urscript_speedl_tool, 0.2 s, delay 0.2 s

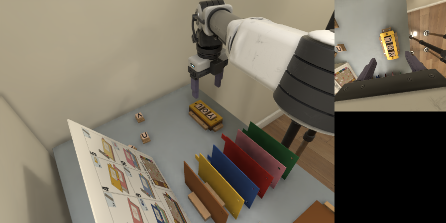R 90 417 524, 0 100 0, 85 0 53, 80. Base. Camera 1350, -6 70 72, 100 8 0

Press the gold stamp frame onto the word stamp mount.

halt
